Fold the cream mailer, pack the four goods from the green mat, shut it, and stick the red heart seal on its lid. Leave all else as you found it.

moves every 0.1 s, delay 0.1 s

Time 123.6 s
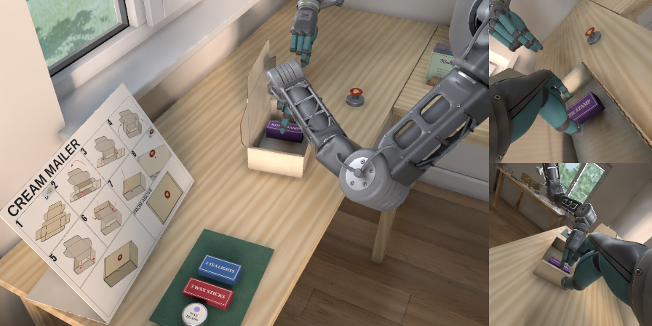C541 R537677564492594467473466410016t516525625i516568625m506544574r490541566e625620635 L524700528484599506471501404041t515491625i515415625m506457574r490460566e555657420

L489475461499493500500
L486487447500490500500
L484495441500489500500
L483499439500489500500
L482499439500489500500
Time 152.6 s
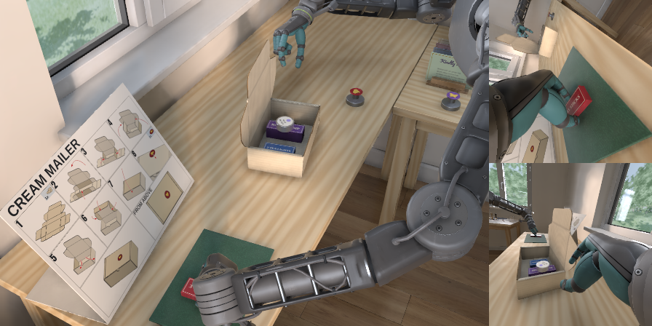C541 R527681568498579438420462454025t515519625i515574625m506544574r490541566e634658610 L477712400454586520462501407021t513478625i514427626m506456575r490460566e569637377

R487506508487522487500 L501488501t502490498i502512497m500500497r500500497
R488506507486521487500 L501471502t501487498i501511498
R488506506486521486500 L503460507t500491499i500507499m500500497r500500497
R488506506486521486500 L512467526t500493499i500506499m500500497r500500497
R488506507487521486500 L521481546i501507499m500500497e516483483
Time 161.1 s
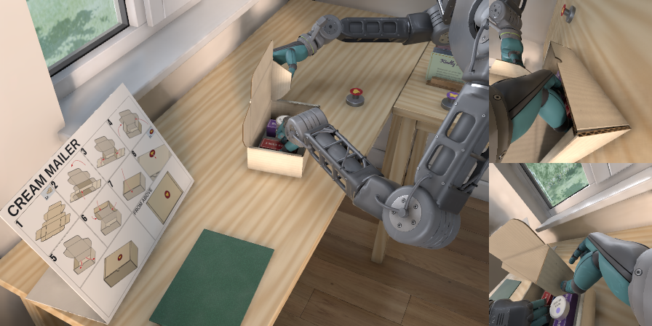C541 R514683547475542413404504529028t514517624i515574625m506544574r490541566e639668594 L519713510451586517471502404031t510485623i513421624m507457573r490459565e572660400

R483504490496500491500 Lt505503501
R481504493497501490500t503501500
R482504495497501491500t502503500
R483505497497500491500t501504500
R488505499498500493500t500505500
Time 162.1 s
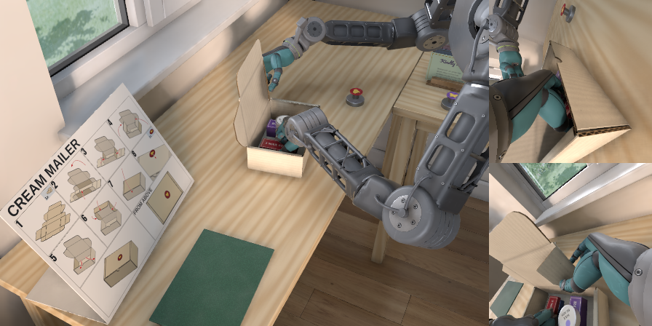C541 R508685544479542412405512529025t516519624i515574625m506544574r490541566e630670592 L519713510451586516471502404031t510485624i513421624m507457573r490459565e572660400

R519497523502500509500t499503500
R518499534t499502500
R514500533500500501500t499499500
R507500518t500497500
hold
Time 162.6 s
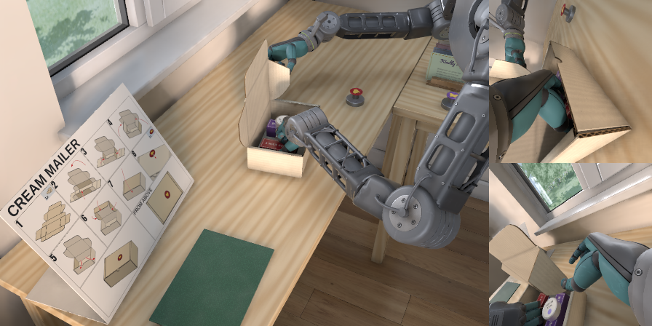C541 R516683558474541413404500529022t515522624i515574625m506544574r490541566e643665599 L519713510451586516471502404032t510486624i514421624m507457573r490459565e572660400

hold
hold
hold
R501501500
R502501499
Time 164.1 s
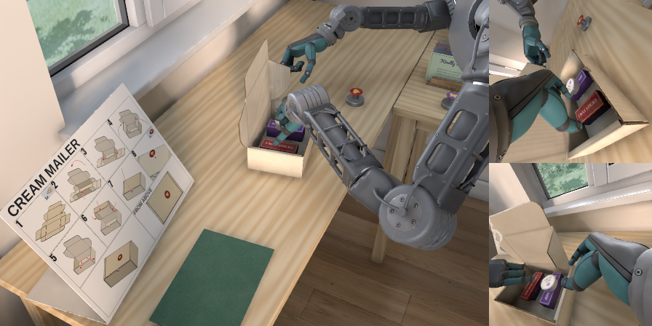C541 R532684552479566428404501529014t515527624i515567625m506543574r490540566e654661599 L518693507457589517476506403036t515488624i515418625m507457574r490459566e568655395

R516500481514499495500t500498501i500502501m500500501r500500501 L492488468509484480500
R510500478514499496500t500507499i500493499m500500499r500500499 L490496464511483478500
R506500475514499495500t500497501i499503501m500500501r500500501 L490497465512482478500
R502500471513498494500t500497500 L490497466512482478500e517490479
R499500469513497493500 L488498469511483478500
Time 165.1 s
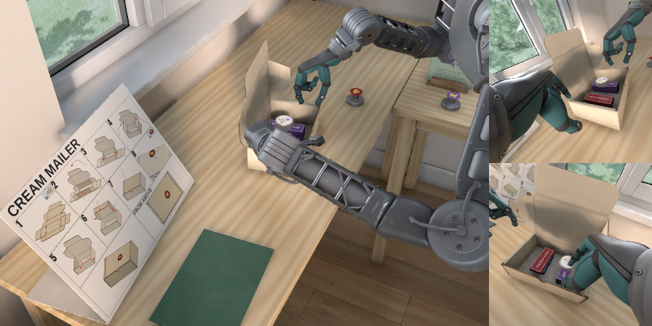C541 R537686525493595471404501529016t515525624i515568625m506543575r490540566e636674578 L509688477514588546554532422036t515488624i515418625m507457574r490459566e581646377

R497501468514500496500 L481500485512483478500
R498502468514499496500e461502481 L480500486511483478500
R499504469514499496500e460499485 L478501489511482478500
R498508476512500496500e470499485 L471501497511482478500
R499513481508500497500 L465501507511483478500
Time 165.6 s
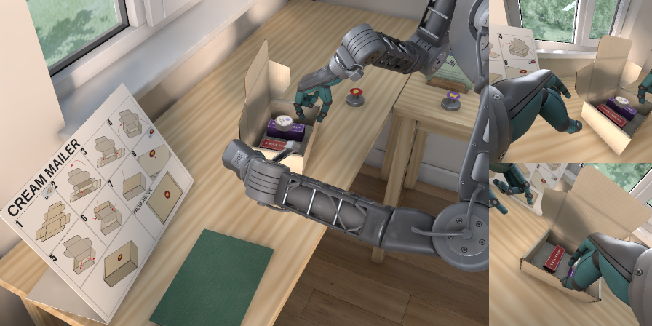C541 R537687511499600494404500529016t515525624i515568625m506543575r490540566e621676568 L499687472526569567583520448036t515488624i515418625m507457574r490459566e582648378

R500517489504500498500 L457502520511484479500
R500517496 L454502529510485481500
R499511500 L469501523506490488500
R500504500500500500500 L488500509
hold
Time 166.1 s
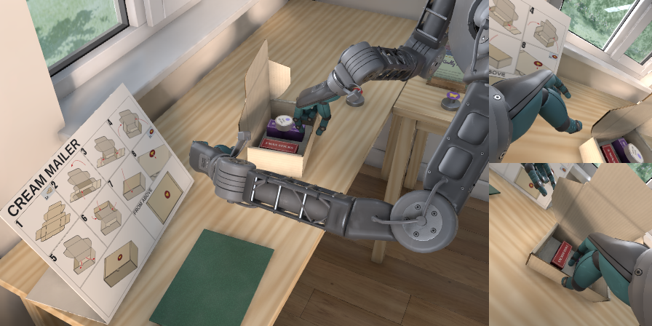C541 R536694508501600500404501529016t515525624i515568625m506543575r490540566e618676564 L480687482527548583595498470036t515488624i515418625m507457574r490459566e570654392

L501501498
hold
hold
R499500501
R498499501 L500501500
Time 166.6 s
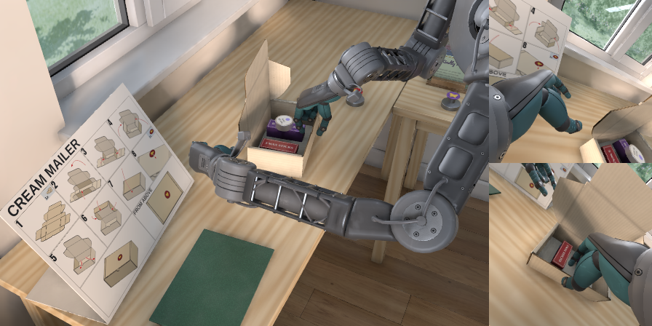C541 R537694507501600500404501529016t515525624i515568625m506543575r490540566e618676564 L481687482526549583595499470036t515488624i515418625m507457574r490459566e570654392

hold
hold
hold
hold
Lt500501500i500499501
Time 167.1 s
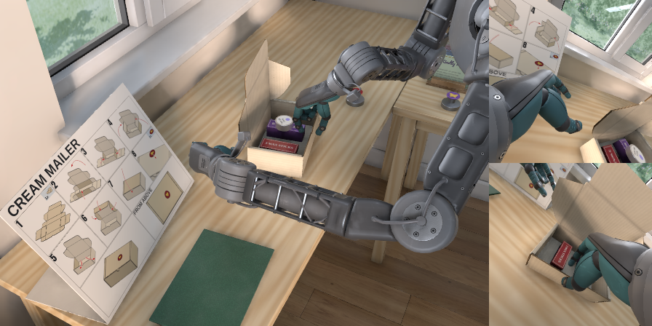C541 R536693507501600500404501529016t515525624i515568625m506543575r490540566e618676564 L481687482526549583595499470036t515488624i515418625m507457574r490459566e570654392

Lt500505501i501494502m499499510r500501504
Lt500513500i503487501m498492529r500502521
Lt500519499i505481499m498465546r498478548
Lt500518498i505486499m498446539r496443551
Li503490498m500451521r497440533
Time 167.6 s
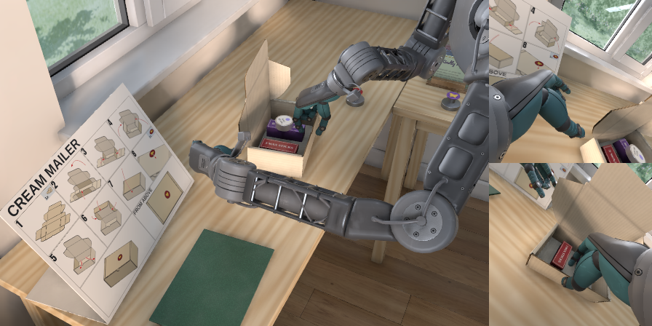C541 R536693507501600500404501529016t515525624i515568625m506543575r490540566e618676564 L481687482526549583595499470080t515507624i520398625m504427621r488440614e570654392

Lm500474505r500459508
Lm500485499r501480498
Lm500492499r501490498
R501504500t500505500i500495500 Lt500490501i500510501m500510499r500509499
R501513499 Lt500489501i500511501m500512500r500511500
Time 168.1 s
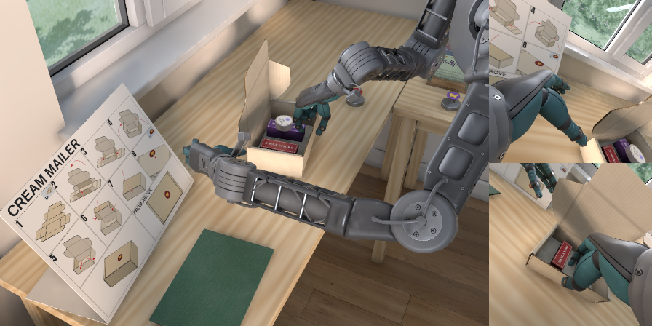C541 R536694507501600500404501529015t515526624i515568626m506543575r490540566e618676564 L480687482526549583595499470096t515510624i521397625m504398625r488397622e570654392

R501518499i500495500 Lt500486501i500513501m500512500r500511500
R501516499t500504500i500494500 Lt500488500i500511500m500512500r500511500
R501511500i501494500 Lt500488500i500511500m500512500r500511500
R500506500t500503500i501494500 Lt500488500i500510500m500512500r500511500
Rt500503500i501494500 Lt500489500i500511500m500510500r500511500
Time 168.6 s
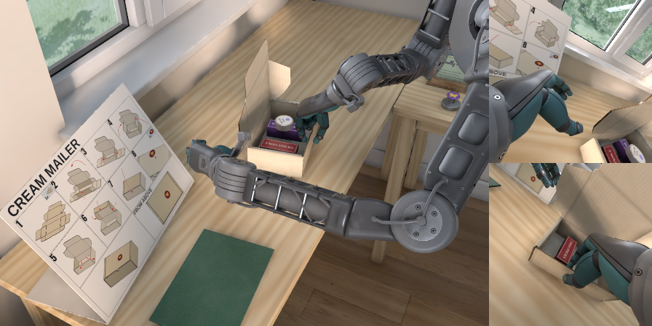C541 R537701507501600500404501529004t515532624i516558626m506543575r490540566e620676565 L481687482526549583595499470057t515489624i521416626m504419625r488417622e570654392

Rt500504500i501494500 Lt500491500i500506500m500505500r500505500
Rt500504500i501494499 Lt500498500i500505500m500504500r500505500
R500501500t500504500i500499499 Lt500498500i500503500
R501502500t500504500 Lt500497499i500504499
R501504500t499504500 Lt500498500i500502500
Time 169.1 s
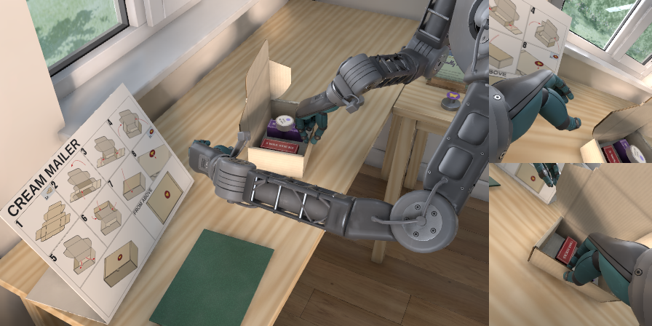C541 R536701507501600500404501529000t515537624i517554625m506543575r490540566e620676565 L480687482526549583595499470042t515482624i521425626m504426625r488425622e570654392

R500506501t500504500 Lt500495499i500504499m500502499
R500507502t500504499i500495499m500500499r500500499 Lt500500501i500499500m499500500
R500507502t502515494i503485494m500500497r500500497 Lt500501500i500499500m500499500
R500506502t503525488i505476488
R500506501t503528486i505474486m500500497r500500497
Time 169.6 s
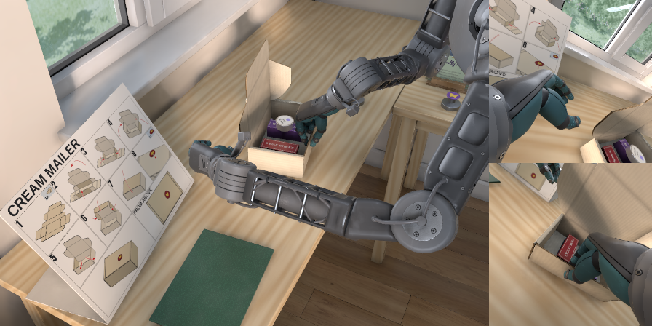C541 R537703507501600500404501529000t515540624i518552625m506543573r490540564e621676566 L481687482526549583595499470039t515480624i521426625m504426625r488425622e570654392

Rm500500497r500500497
Rm500500497r500500497
Rm500500497r500500497 Lm500501500
Rm500500497r500500497
hold
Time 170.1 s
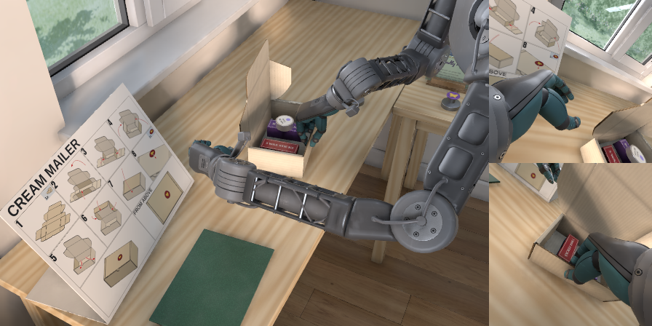C541 R536704507501600500404501529000t515540624i517552624m507544568r490540560e621676566 L481687482526549583595499470040t515481624i521426625m504426625r488425622e570654392

Rm500500497r500501497
L500499500
Rm500500497 L501499499
Rm500501498r499501499
hold
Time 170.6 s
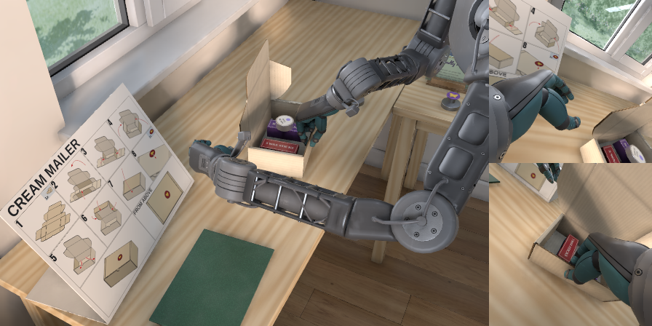C541 R536704507501600500404501529000t515540624i517552624m507544564r490542556e621676566 L481687482526549583595499470040t515481624i521426625m504426625r488425622e570654392

hold
R501506502
R501508502
R501510502
R501512503
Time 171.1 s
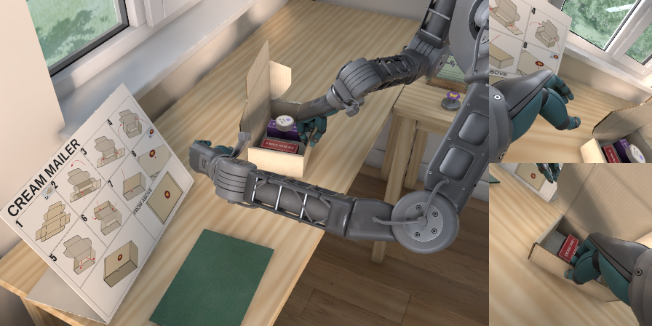C541 R536704507500600499404500529000t515540624i517551624m507545563r489542556e621676566 L481687482526549583595499470040t515481624i521426625m504426625r488425622e570654392

hold
hold
hold
L503501510499500500500
L506502520499499500500
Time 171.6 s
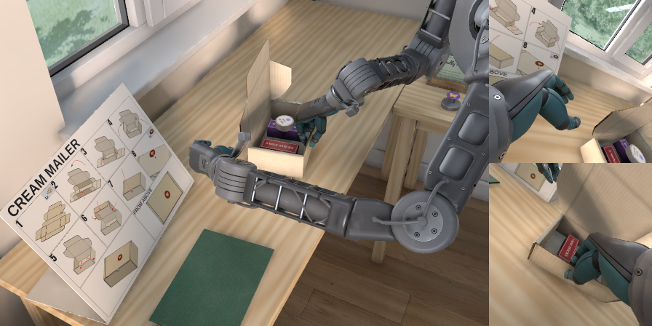C541 R536704508500600499404500529000t515540624i517551624m507545563r489542556e621676566 L481687482526549583596499470040t515481624i521426625m504426625r488425622e570654392

L508502526499499500500
R502511502 L509502523499499500500
L513502511499499501500
L519501498500500502500e511497486
L522500492501500504500
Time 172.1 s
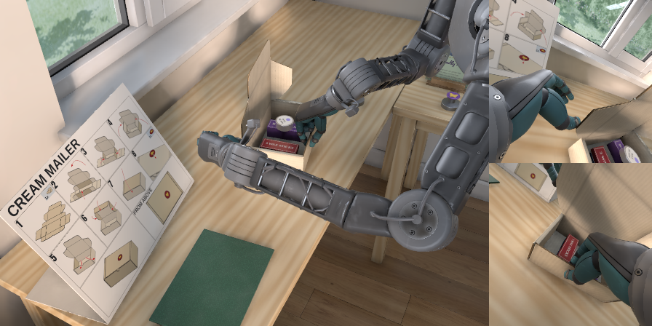C541 R536704508500600499404500529000t515540624i517551624m507545563r489542556e621676566 L487688490524551582596500472039t515480624i521426625m504426625r488425622e571654391

L523498494502500506500
L523498499502500505500
L523498503
L519497508t502503501
L516495513500500497500
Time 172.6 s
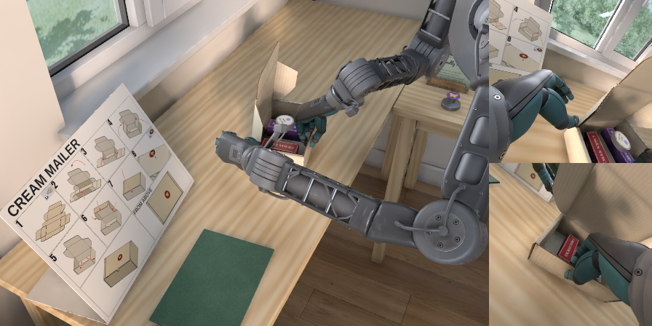C541 R536704508500600499404500529000t515540624i517551624m507545563r489542556e621676566 L497687490521551583596506472036t513477624i521426625m504426625r488425622e579653385

L512494517501501494500t503505501
L508494518502501494500t504505501
L504496513502500496500t505505501
Lt505504501
hold
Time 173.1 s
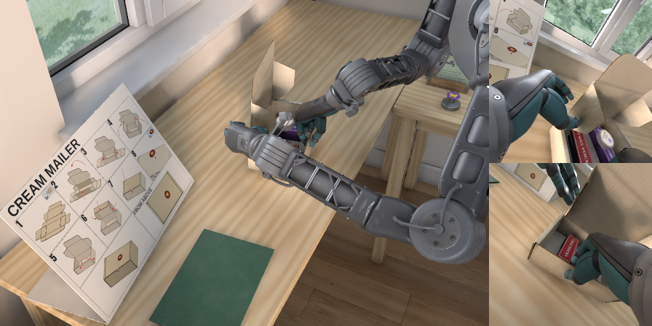C541 R536704508500600499404500529000t515540624i517551624m507545563r489542556e621676566 L501685496525548584596500472041t515482625i521426625m504426625r488425622e577653386

hold
L502498504502500498500t500494500i500505500m500505500r500506500
L503496508503500497500t500493499
L503495510504500497500t500493499m500505500r500506500
L503496511505499498500t501494499i500505500m500505500r500506500
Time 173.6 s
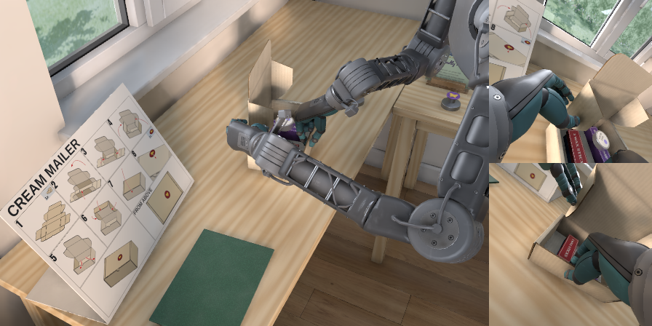C541 R536704508500600499404500529000t515540624i517551624m507545563r489542556e621676566 L501683499526544586596498471031t514477624i521431625m504431625r488431622e577655388

L502497510506499498500t501496500m500505500r500506500
L502497510506500498500t502496500i500505500m500505500r500506500
L501496510505500498500t502500500i501500500m500500499r500501499
L501496511505500498500t503493498i500503499m500500499r500502499
L500498509505500498500t503494499m500500499r500502499
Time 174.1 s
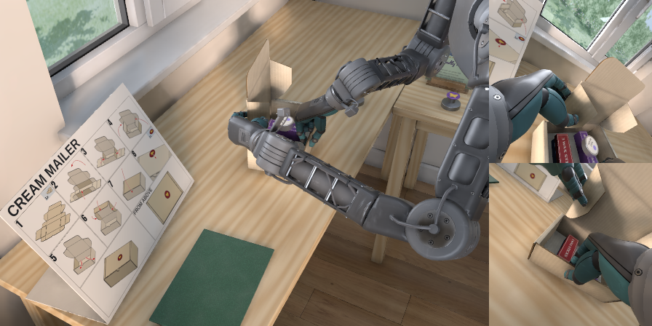C541 R536704508500600499404500529000t515540624i517551624m507545563r489542556e621676566 L502681503527536589596498472025t513475624i521434625m504435625r488436622e578657391

L499501508505500498500t502493499i500504499m500502500r500501500
L498501507505500498500
L498501506506499498500m500502500
L498502505506499498500i500502500
L499502505505500498500t502495499i500502500m500502500r500501500
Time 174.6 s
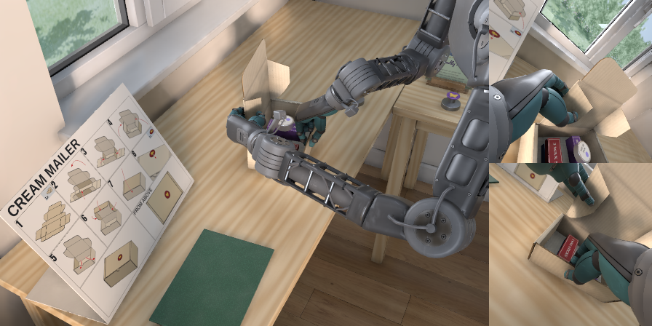C541 R536704508500600499404500529000t515540624i517551624m507545563r489542556e621676566 L501681507528525593596498472017t514469623i521438624m504437624r488437621e580663398

L498502505505500498500t501494499i500503500m500502500
L498502504505500498500t501493499i500503500m500502500
L498502503505500498500t501493498i500504499m500503499r500501500
L499503502504500499500t501492498i500505498m500503499
L499504501m500503499r500501500
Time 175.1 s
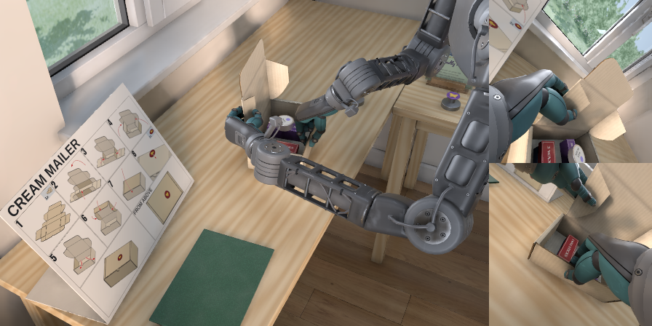C541 R536704508500600499404500529000t515540624i517551624m507545563r489542556e621676566 L499681509529516595596497472007t515463622i521442624m504441624r488438621e582666404

L500504501m500502500r500501500
L500504501t500492498i499505499m500502500r500502500
L501504501t500491497
L501504500t499489496i499508498m500503499r500502499
Lt499488496i500509497m500504499r500502499
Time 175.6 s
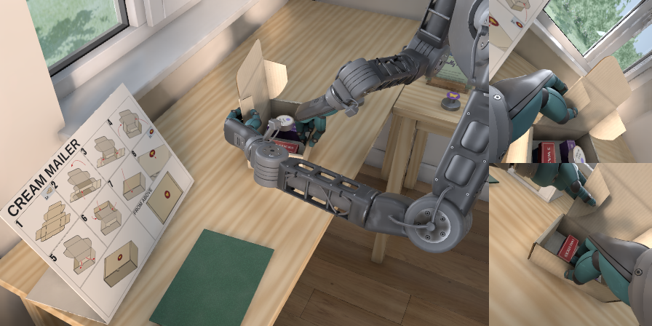C541 R536704508500600499404500529000t515540624i517551624m507545563r489542556e621676566 L499682509528515595596498472004t517462622i521442624m504443624r488440621e582667405

Lt498487496i500510497
Lt498486495i499511496m500504499
Re498499506 Lt498484494i499512496m500505499
Re487496516 Lt498483493i499513495m501506498
Re475492526 Lt498482493i500514495r500501500
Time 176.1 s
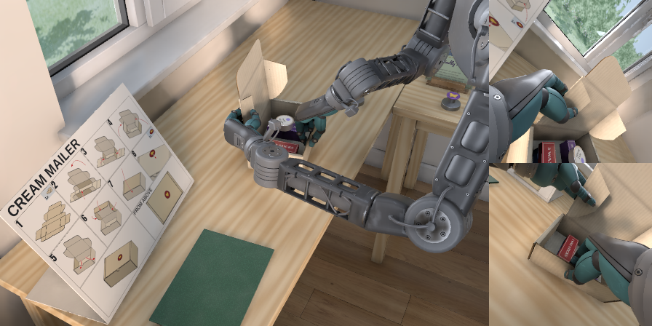C541 R536704508500600499404500529000t515540624i517551624m507545563r489542556e621676567 L499682509528515595596498472003t518461623i521443625m504444624r488442620e582667405

Re469489530 Lt498480491i499515494m501506497
Re468486529
Re468484526 Lt498478490i498516494m500507497r500501500
Re468482523 L502503501
Re468480521
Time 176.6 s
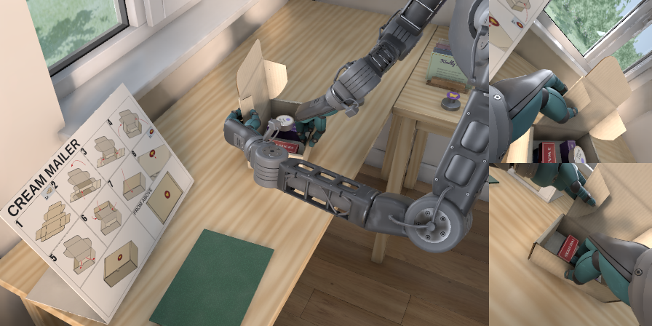C541 R536704508500600499404500529000t515540624i517551624m507545563r489542556e605670580 L499682509528515595596498472003t517461623i520443625m505444624r488443620e582667405

Re468478518
Re469477516 Lt498477490i500516493r500501500
R503512502e469476513
Re470475510
Re470473508
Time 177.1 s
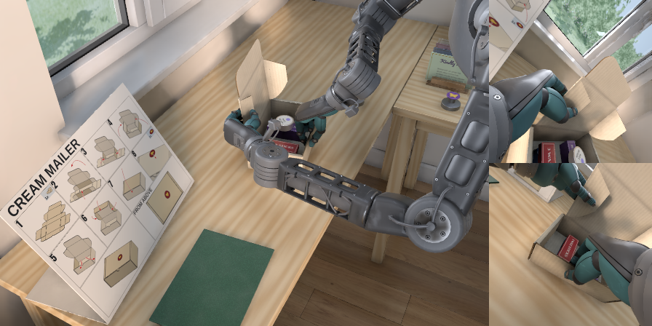C541 R536704508499600499404500529000t515540624i517551624m507545563r489542556e588658588 L499682509528515595596498472002t517461623i519443625m504444625r488444620e582667405

Re471472505 Lt497478490r500501500
Re472471502
Re472470500
Re473469497
Re474469494
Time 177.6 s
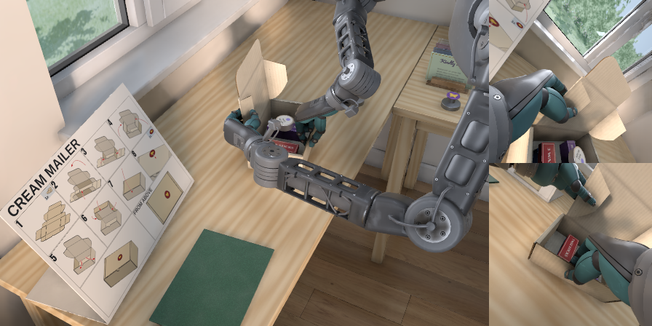C541 R536704507499600499404500529000t515540624i517551624m507545563r489542556e572643591 L499682509528515595596498472002t517461623i519443625m504444625r488445620e582667405

Re475467491
R504511502e476467489 Lt496478490i501517493r500502500
R504510503t502518492i503483492r500501500e480470488 L503504501499500498500
R504507502501501498500t501504499i501496499r500501500e488482491 L505504500499500496500
R504503501t500498500i500501500r500499500 L506505500498500494500
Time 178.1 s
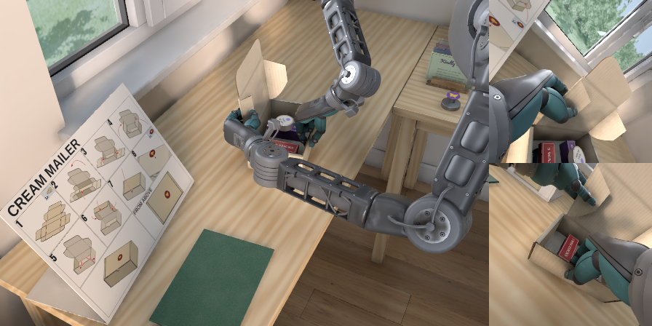C541 R536704508500600499404500529000t515539624i518551624m507545563r489543556e559625587 L499682509528515595596496472003t516461623i520443625m504444625r487445621e582667404

R504500501t499497500i499503500r500499500 L507506500497500493500
R504496500t499493500i498506499m500500501r500499501 L507506500497500494500t495478489i500515493r501503499e494491488
R503496499t500481500i498520499m500500502r500499505 L506507500498500496500e497494493
R502494499t500484500i498523499m500499507r501498506 L505508500
R501488500t500489500i499516500m500500505r501498506 L504508501t496476489i498512495
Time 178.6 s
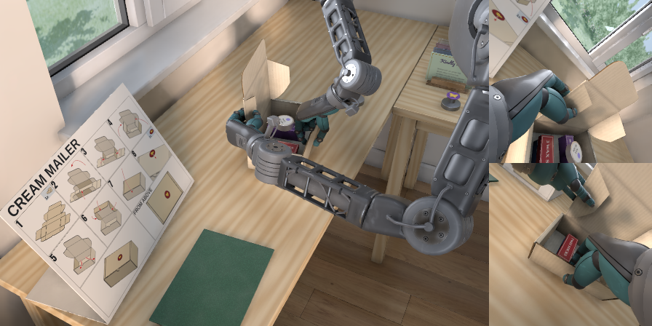C541 R537702507501600500405501530019t515524624i515570624m507544566r490541560e558623586 L500682508529515595595488473003t516463623i522445624m505444625r488444622e580664400

R500478500i500504501m500500506r500500505
R500465499m500500505r500500504e494478503
R497454500t500499501e492468504
R488445502e494464507
R480443503e498468511
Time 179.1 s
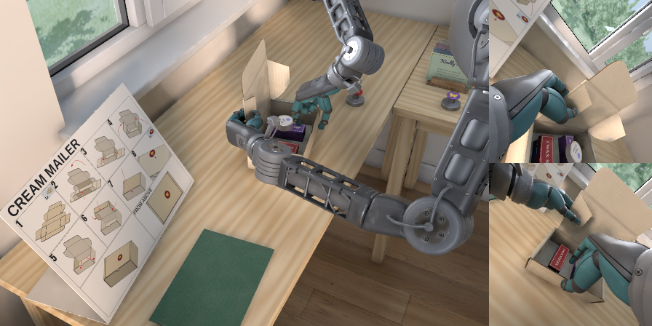C541 R534682507501600500405501530025t515519624i515575625m507544574r490540566e556611588 L500682508529515595595488473003t515462623i521445625m505444625r488444622e580664400

R474442504e500470509
R471444504e500469507
R470444505e501470507
R468446506e502473505 Le501501501
R461452509e502476503
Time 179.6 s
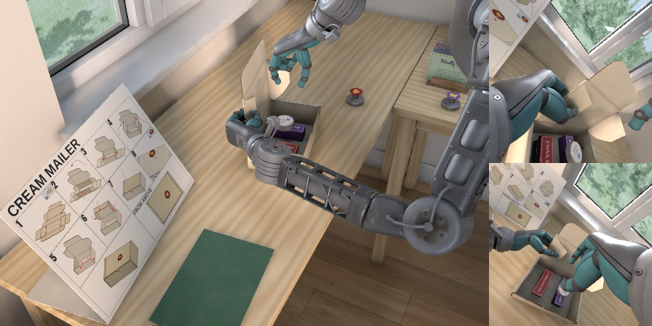C541 R521655509501600500405501530025t515519625i515575625m507544574r490540566e556598592 L500682508529515595595488473003t515462623i521445625m505444625r488444622e580664400

R454464511e502482503
R446479515500500501500e500496499
R444494517e499507499
R450508517e497510495
R462517513
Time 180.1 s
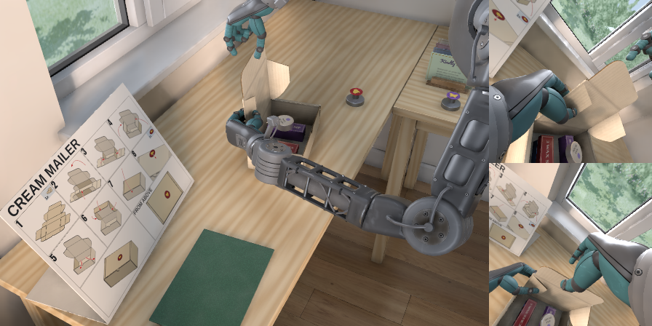C541 R492643517501600500405501530025t515519625i515575625m507544574r490540566e556593592 L500682508529515595595488473003t515462623i521445625m505444625r488444622e580664400

R482526507
R497527502
R503518500
hold
hold
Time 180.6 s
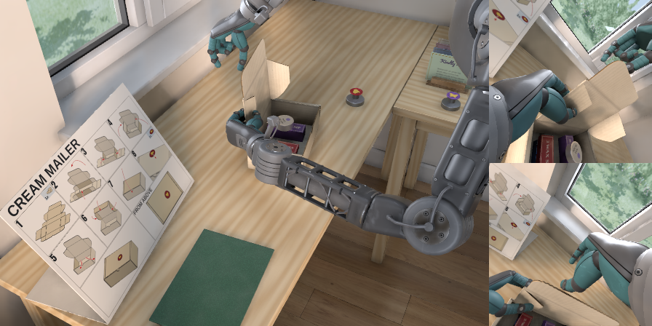C541 R487652518500600500405500530025t515520625i515575625m507544574r490540566e555597591 L500682508529515595595488473003t515462623i521445625m505444625r488444622e580664400

hold
Lt496477490m500508496r500505498
R502501500
R503502499
hold
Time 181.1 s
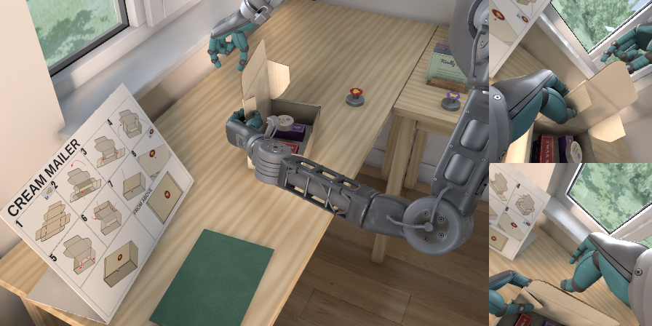C541 R487652518500600500405500530025t515520625i515575625m507544574r490540566e555597591 L500682508529515595595488473003t515462623i521445625m504444625r488444622e580664400

hold
R502501500
hold
R503500500t501500499
R509497497
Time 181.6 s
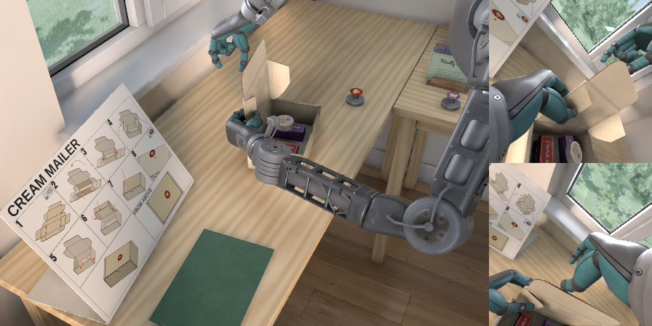C541 R488652518501600500405501530024t515520625i515575625m507544574r490540566e555597591 L500682508529515595595488473003t515463623i521445625m504444625r488444621e580664400

R517494493500499500500
R523496491500498499500t500498500e501495503
R526499491500499498500
R526505492499500496500t500496501 Li500509496
R524511493498500494500t500495501 Lt504473488i499511495m500506497r500504498
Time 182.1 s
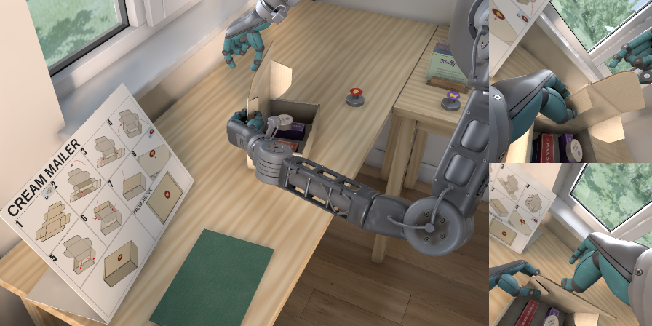C541 R498651514503600499404503529021t515523624i515575625m507544574r490540566e556597592 L501682508529515594595488472004t514465624i521448624m504445624r488443622e580664400

R519517495497500491500t500494501
R513521497497500489500t500492501 Li499508496
R506525499496500486500t500491501
R502527500496500484500t500490501 Li500507497
R500527501495500483500t500491501e499513495 Li500506497r501506498
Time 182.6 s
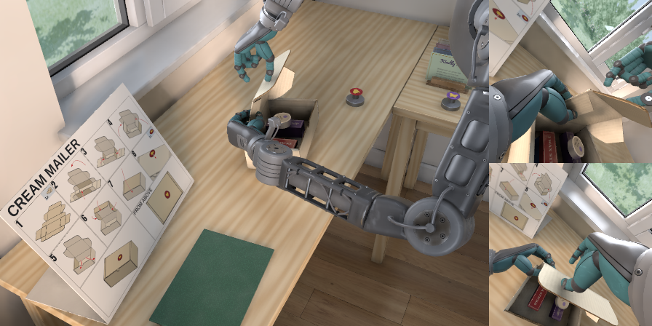C541 R504660512524597493407525528025t515520624i515575625m507544574r490540566e556603591 L501682508530515594595488472004t514466624i521449623m504445624r487441622e580664400

R499524501495500484500
R498518502498500493500 L502506502
R499513501501499504500t500497501
R501508501502499507500t500500501
Rt501502501
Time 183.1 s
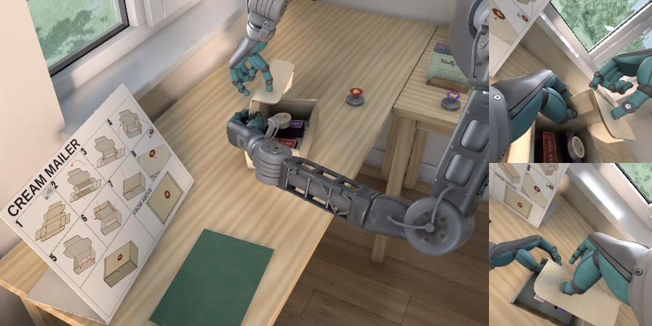C541 R503666512532594490409533526031t515514625i515575625m507544574r490540566e556606590 L501682508529515594595488472004t515466624i521449623m504444624r488441622e580664400

Rt501503500
Rt501503500
Rt501503500
Rt501503500
Rt501503500
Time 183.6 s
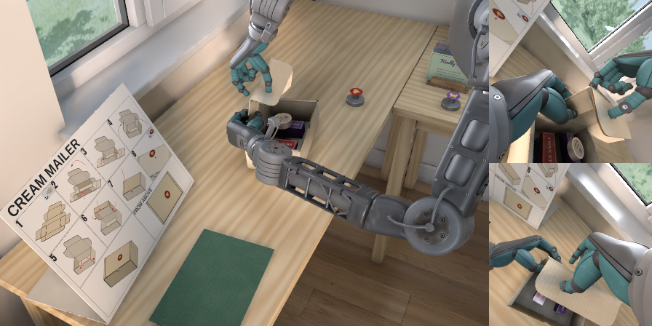C541 R503666512531595490409533526027t515517625i515575625m507544574r490540566e556606590 L501682508529515594595488472004t515465624i521448623m504444624r488441622e580664400

Rt501503500
hold
Rt501502500
Rt501502500
hold
